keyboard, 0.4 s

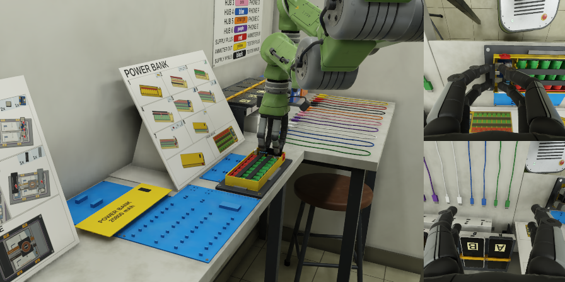R 233 277 1338, 0 100 0, -32 0 -95, 126, tips 18 -74 147, 18 74 147, -18 74 147, -18 -75 146. L 171 382 1125, 0 100 0, -43 0 -91, 13, tips 19 14 147, 18 -15 147, -18 -15 147, -18 14 146. Base. Camera 420, 1 31 95, 100 -3 0

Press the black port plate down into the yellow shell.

L> r5 x5 thumb 0 -4 0 index 0 3 0 middle 0 3 0 ring 0 -4 0
